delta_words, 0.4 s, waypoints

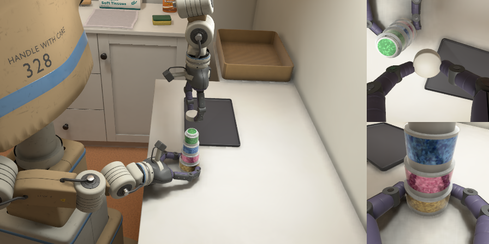R 48 706 771, 73 30 61, 64 0 -76, 50, tips 0 -34 145, 0 33 146. L 56 577 832, 0 100 0, -34 0 94, 29, tips 0 22 145, 0 -23 146. Base. Camera 1544, 3 59 81, 100 -5 0

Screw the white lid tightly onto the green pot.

R near 2 close 14t500533488i500451476 L left 6 up 8 near 58 ccw 42 close 15t500469485i500544475 B500499500
